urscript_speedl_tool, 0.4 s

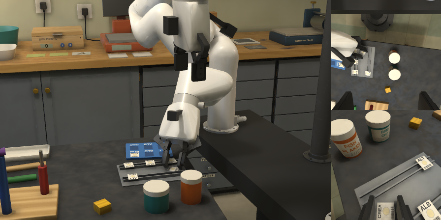R 20 503 1060, -22 71 -67, -95 0 31, 33. L 52 234 942, 0 100 0, 34 0 -94, 89. Camera 536, 0 33 94, 100 0 0

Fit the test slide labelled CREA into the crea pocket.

speedl(in_tool([-0.004, 0.001, 0.002, 0.01, -0.02, 0.00]), a=5) # right
rq_move(190) # right
speedl(in_tool([0.000, 0.000, 0.000, 0.00, 0.00, 0.00]), a=5) # left
rq_move(0) # left
